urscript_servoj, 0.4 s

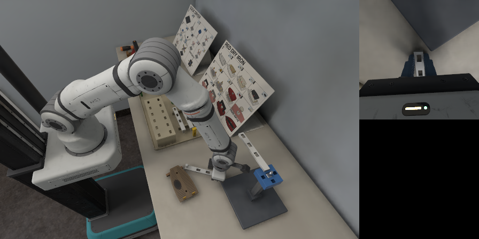R joints 29 52 102 10 26 -5, 532 -248 15, 3 7 -100, -55 -83 -7, 20. Torso joints 569. Base. Camera 305 -519 811, 16 60 -78, 95 -31 -4
servoj([0.5146, 0.9111, 1.7826, 0.1706, 0.4578, -0.0865])
rq_move(209)
set_torso([0.569])
set_base([0.000, 0.000, 0.0000])

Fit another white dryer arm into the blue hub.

servoj([0.5144, 0.8858, 1.7907, 0.1651, 0.4743, -0.0803])
rq_move(255)
